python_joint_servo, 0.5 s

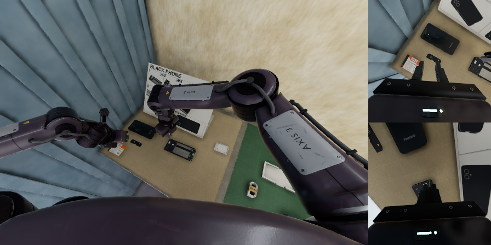R joints 92 -16 -120 61 -64 16 -65, 471 118 910, 0 0 -100, 82 -57 0, 10. L joints 70 90 -89 134 -54 -32 -51, 404 322 971, 45 4 -89, 9 -100 0, 30. Torso joints 808. Base. Head 5 54. Camera 129 10 1509, 58 5 -81, 9 -100 0
right.servo_j([1.607, -0.284, -2.090, 1.072, -1.112, 0.271, -1.126])
right.gripper.move(0.010)
left.servo_j([1.216, 1.563, -1.558, 2.333, -0.949, -0.565, -0.895])
left.gripper.move(0.030)
torso.move(0.808)
base.move(0.000, 0.000, 0.000)
head.move(0.089, 0.942)

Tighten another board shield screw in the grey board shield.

right.servo_j([1.613, -0.281, -2.100, 1.085, -1.100, 0.274, -2.200])
right.gripper.move(0.000)
left.servo_j([1.215, 1.561, -1.558, 2.332, -0.949, -0.566, -0.894])
head.move(0.091, 0.943)
